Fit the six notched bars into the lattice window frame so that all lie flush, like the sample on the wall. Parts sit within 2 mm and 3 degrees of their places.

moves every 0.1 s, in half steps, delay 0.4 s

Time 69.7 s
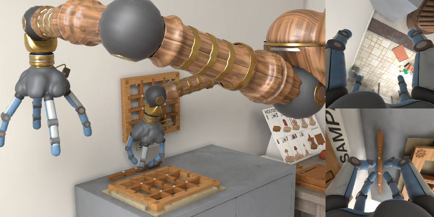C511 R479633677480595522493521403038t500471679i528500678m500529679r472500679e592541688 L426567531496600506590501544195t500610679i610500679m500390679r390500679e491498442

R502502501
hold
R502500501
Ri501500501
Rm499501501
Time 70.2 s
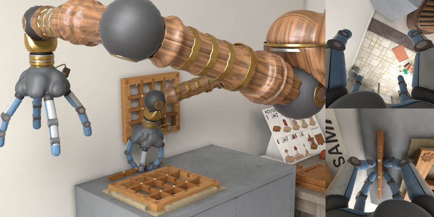C511 R478637678480595523493522403038t500471679i528500678m500529678r472500679e591544688 L426566531496600506590501544195t500610679i610500679m500390679r390500679e491498442

hold
Rt500503500i498500501m499499501r502500500
Rt500505500i496500500m500496500r505500500
Rt500505500i495500500m500495500
Rt500505500i495500500m500495500r505500500
R503500499t500505500i495500500m500496500r505500500
Rt500505500i495500500m500495500r505500500
Rt500501500i499500500m500499500r501500500
Rt500504497i495500497m500495497r505500497
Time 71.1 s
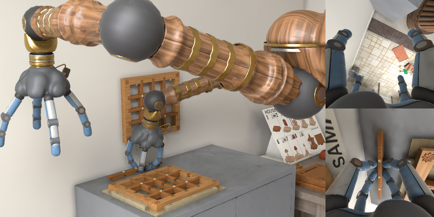C511 R478637678480595523494522403030t500475679i525500679m500525679r475500679e591544688 L426566531496600506590501544195t500610679i610500679m500390679r390500679e491498442

R504498500t500506496i492500495m500493495r507501495
R506484496m500493496r507501496
R511466492t500502499i496498498m499497499r503501499
R517448484499500502500
R527438473i497497499r502502499e515464510
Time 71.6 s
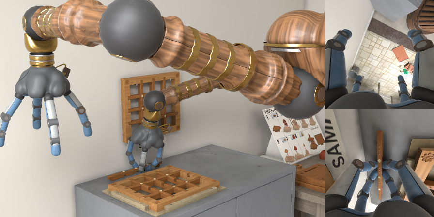C511 R478637678480595523494522403023t500479679i521501679m500521678r479499678e591544688 L426566531496600506590501544195t500610679i610500679m500390679r390500679e491498442

R544438453498500504500t500502499i496496498m498497498r503502498e523462516 Le492506507
R558442435495498506500t500503499i495496498m497496498r504502498e534468522 Le494512508
R567456427493498505500t500502499i496496498m497497499r503502499e536478521
R567458422493498505500t500503499i495497498m497497499
R570470417493498505500i494496497m497496498r504502498
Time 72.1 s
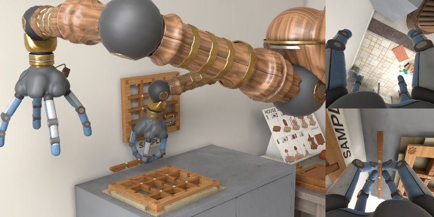C511 R482625673478595522493521403021t500480678i520502678m501520678r480499678e594538690 L425566531496600506590501544195t500610679i610500679m500390679r390500679e491497442

R570474417493498505500t500504498m497495497r505502497e527494514
R571478415491498504500r505503497e521496511
R568480411489498503500m497496498e512502504
R565486410490500502500e498506499
R552494417492500494500e480508492
